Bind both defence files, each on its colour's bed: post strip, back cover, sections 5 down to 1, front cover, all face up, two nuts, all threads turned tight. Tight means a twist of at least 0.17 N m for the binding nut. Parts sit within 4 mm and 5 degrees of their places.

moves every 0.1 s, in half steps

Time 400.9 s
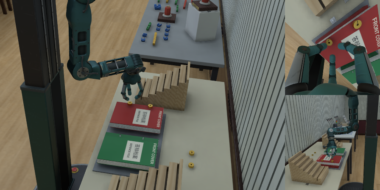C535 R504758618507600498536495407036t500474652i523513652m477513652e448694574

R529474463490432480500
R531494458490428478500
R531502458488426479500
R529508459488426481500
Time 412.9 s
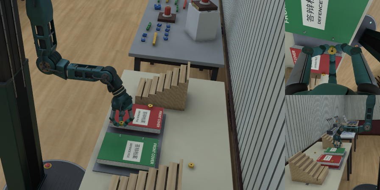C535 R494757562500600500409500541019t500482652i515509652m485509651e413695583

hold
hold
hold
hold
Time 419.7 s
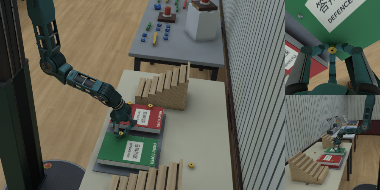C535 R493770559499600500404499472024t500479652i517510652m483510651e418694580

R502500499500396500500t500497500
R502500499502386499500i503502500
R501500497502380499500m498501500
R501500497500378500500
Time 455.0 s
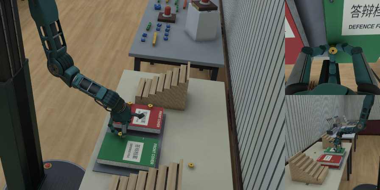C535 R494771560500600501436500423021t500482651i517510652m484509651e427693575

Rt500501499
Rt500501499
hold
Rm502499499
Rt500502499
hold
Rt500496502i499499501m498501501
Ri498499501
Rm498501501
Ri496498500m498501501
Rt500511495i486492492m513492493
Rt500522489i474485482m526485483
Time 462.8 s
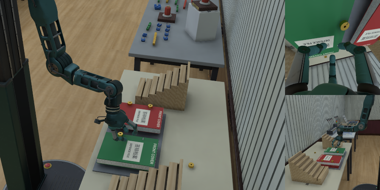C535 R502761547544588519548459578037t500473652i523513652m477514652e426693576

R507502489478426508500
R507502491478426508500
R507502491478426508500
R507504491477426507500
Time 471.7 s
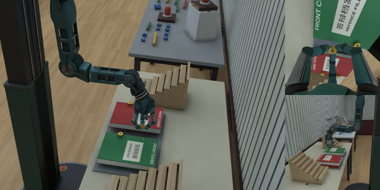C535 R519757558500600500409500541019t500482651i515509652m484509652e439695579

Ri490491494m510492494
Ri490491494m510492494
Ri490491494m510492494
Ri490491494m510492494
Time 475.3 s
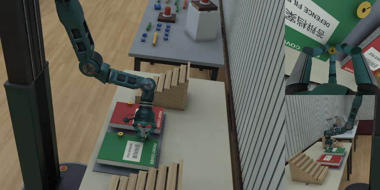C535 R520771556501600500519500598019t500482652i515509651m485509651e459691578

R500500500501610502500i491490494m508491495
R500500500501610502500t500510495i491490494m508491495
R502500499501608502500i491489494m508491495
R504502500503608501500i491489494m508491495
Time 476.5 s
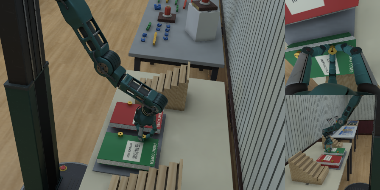C535 R520771556499600499557500418019t500482652i515509651m484509651e478682563

R503502501501610497500i492490494m508491495
R503502501501608497500i492490495m508491496
R504502500501608497500t500509496i492489495m508491495
R504502500501610497500i492489495m508491495
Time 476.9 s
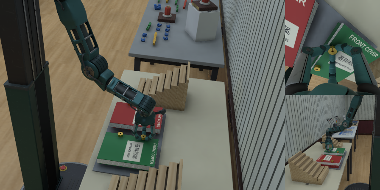C535 R520771556499600500483499401019t500483651i515509651m484509652e465688565

R502502499501610497500i492489495m508491495
R502502499501610497500t500510496i492489495m508491495
R502502499499610498500i492489495m508491495
R502502499497608499500i492489494m508491495
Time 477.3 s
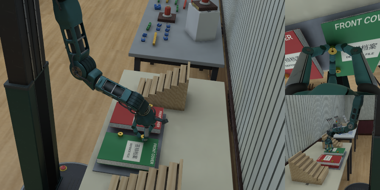C535 R520771556498600500418499443019t500483651i515509651m484509651e452693572

R502502499499606496500t500509496i492489495m508491495
R500502500499596496500i492489495m508491495
R500502500499586498500i492489495m508491495
R502502499499570498500i492489494m508491495
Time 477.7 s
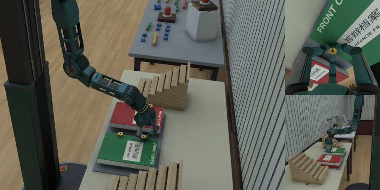C535 R520771556499600501400499505019t500483651i515509651m484509651e444694577

R502502499499540498500i492489494m508491495
Rt500510495i492489494m508491495
Ri492489494m508491495
Ri491489494m508491495
Rt500506497i494493497m505494497
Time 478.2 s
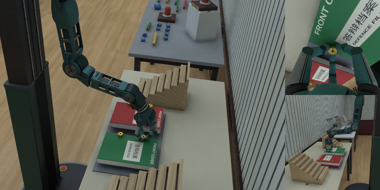C535 R520771556500600501401500516019t500483651i516509651m484509651e443694577

R500500500500492500500t500501499i499498499m501499499
R500498500500478500500t500499500i501500500m499500500
R500496500500458500500t500499500i501501500m499501500
R502494499500438500500t500498500i502501500m498501500
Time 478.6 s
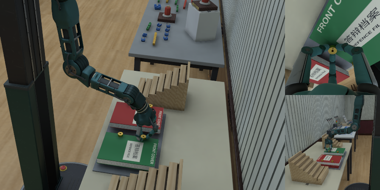C535 R520771556499600500400499495023t500481651i517510652m483510652e443694577

R502496499500418500500t500498500i502501500m498501500
R500498500500402500500t500497500i502501500m498501500
R502500499500390500500t500498500
R502500499502384499500t500497500m498501500
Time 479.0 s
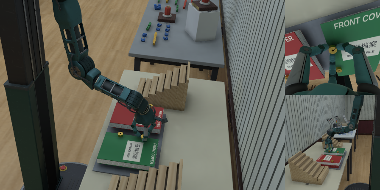C535 R520770556499600500429499430028t500478651i519511652m481511652e450693573

R502500499502380499500t500498501i502501501m498501501
R501500497500378500500t500498501m498501501
R501500497500376500500t500498501
R500498500500376500500
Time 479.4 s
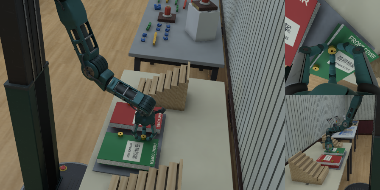C535 R521770556501600500509500400032t500476652i521512653m479512652e465688565

R501498502501378502500
R501500502501378502500
R500500500500378500500
R500500500500378500500
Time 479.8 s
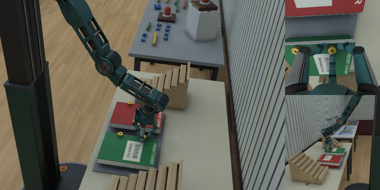C535 R521770556501600501583500444032t500475653i521512653m479512652e479681564

R501498502498378501500
R501498502498378501500
R499500503500378500500
R500500500500378500500
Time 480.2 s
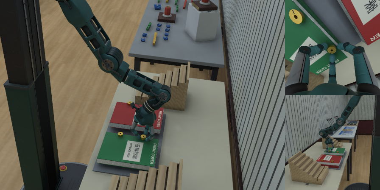C535 R521770556500600501596500528032t500475653i521512653m479512652e481681570

R500500500500378500500
R498500501500378500500
R498500501499378498500
R498500501499378498500
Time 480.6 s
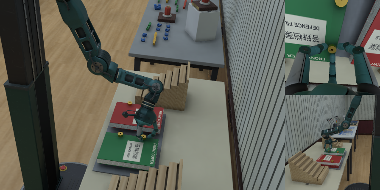C535 R521770556500600501539499592032t500475653i521512653m479512652e468688576

R498500501499378498500
R498502501499378498500
R498502501499380498500
R498500501499384498500
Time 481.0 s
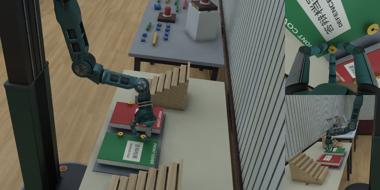C535 R521770556499600500453499588032t500475653i521512653m479512652e452693578

R500500500499394498500
R499502498501410497500
R499504498502420499500
R501502497499442498500
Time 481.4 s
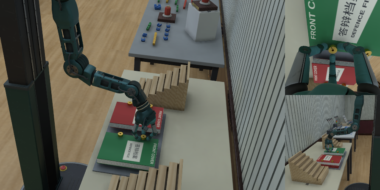C535 R521771556500600501410499543032t500475653i521512653m479512652e443694578

R501500497499472498500
R499500498500492500500
hold
Rt500501500i499500500m501500500
R498500501500506500500t500505500i496497500m504497500
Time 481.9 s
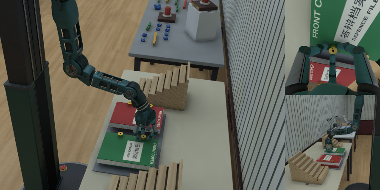C535 R521770556500600500407500537032t500475653i521512653m479512653e443694578

R498500501500512500500
R499500503500530500500t500505500i496498500m504498500
R500500500501550502500t500507497i491495496m509495496
R502500499501572502500t500510495i487493493m512493493
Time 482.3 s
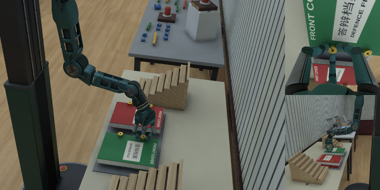C535 R520770556500600501417499555022t500481652i517510653m484509652e444694578

R503500501500590500500t500507497i490494495m508495496
R503500501498602501500
R503500501498612501500t500507497i489494495m509495496
R503500501500618500500t500509496i487493494m512493494
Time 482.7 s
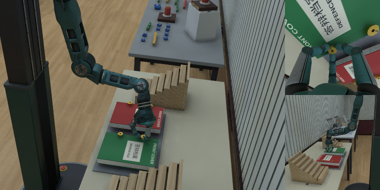C535 R520771556500600500473499596019t500482652i516509652m485509651e453693578

R503500501500622500500
R503500501501624502500i488493494m511494495
R503500501501624502500t500508497m510494495
R503498501501624502500i489494495
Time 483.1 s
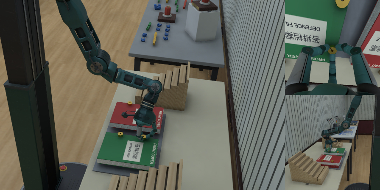C535 R520771556500600500557500582019t500482652i516509652m485508651e470687576

R503498501503624501500m509495496
R503500501503624501500t500507497i490494495
R503500501502624499500i491495496m508496497
R501500502502622499500t500506498i492495497m507496497
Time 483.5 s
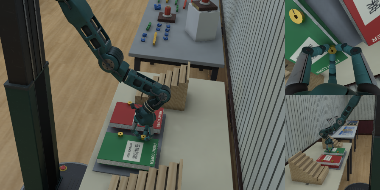C535 R520771556500600499600500508019t500481652i516509652m485509652e482680570

R501500502502624499500i493496497m506496497
R502500499504624499500t500505498
R502500499502624499500t500504498i495497497m505497497
R502500499502622499500t500503499i496498498m504497498
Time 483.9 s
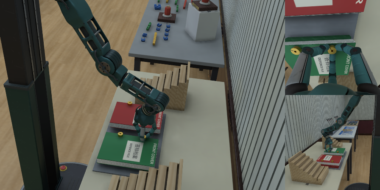C535 R521771556500600499569500427020t500481652i515509652m485509652e478682564

R500500500502622499500i497498499m503498499
R500500500502622499500i497498499m505497498
R501500502500622500500t500505498i496498498m506496497
R499500503500622500500t500504499i497498499m505497498
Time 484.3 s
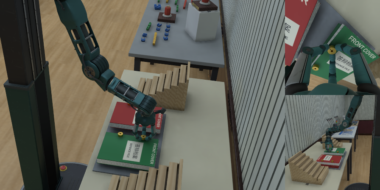C535 R521771555499600500487500401020t500481652i515509652m484509652e464689565

R499500503500622500500i498499499m504497498
R499502503499620498500t500502499m503497498
R499502503499616498500i499499499m503497499
R501500502500610500500t500501499i499500500m502498499
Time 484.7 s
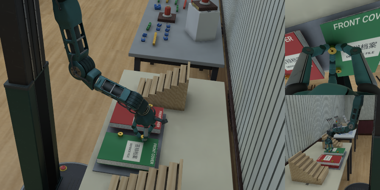C535 R520771556499600500416500446021t500481652i516509652m483510652e449693573

R501500502498598501500m502498499
R501502502498586501500t500503499i497499499m504496498
R501502502497576499500i495498498m505496497
R500502500499550498500t500503499m505496498
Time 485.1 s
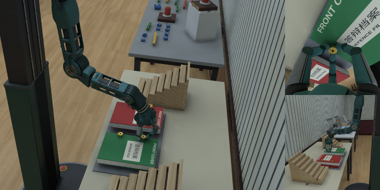C535 R521771556499600500400499508021t500482652i517510653m484509652e443694577

Ri495498498m504497498
R500500500500504500500i495498498
Rt500502499i496498498m503497498
Ri496498498
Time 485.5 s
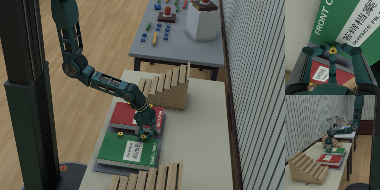C535 R521771556500600500401500517020t500482652i516509653m484509652e443694577

Ri497499499m503498499
R500500500500494500500t500501500i499500500m501499500
R500500500500484500500t500499500i501500500m499500500
R500500500501464502500
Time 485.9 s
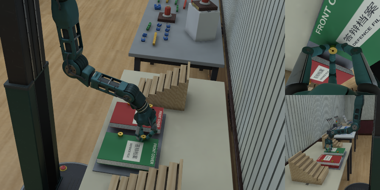C535 R520771556500600500400500509022t500481652i517510653m483510652e443694577

R500498500501444502500t500498500i502501500m498501500
R500498500500422500500t500497500i502501500m498501500
R500498500499406498500t500495500i504503500m496502500
R502500499499394498500
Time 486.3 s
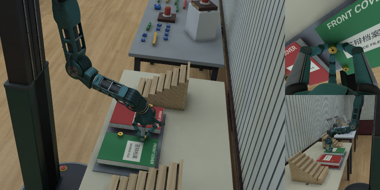C535 R520770556500600500412500452029t500477652i520512653m481511652e447694575

R502500499500386500500t500497500
R504500499500380500500
R501500497502378499500
R501500497501376502500
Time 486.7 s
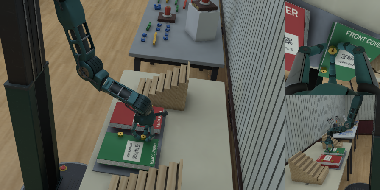C535 R521771556501600500480500402033t500475652i522513653m479512652e459690567

R500498500501376502500
R500498500501378502500
R500500500500378500500
R501500502500378500500
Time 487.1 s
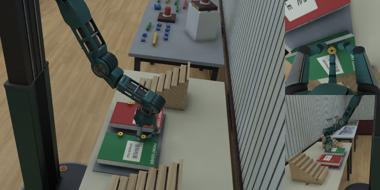C535 R521771556501600500563500423033t500475652i522513653m479512652e475683563

R501500502498378501500
R501498502498378501500
R501498502500378500500
R500500500500378500500
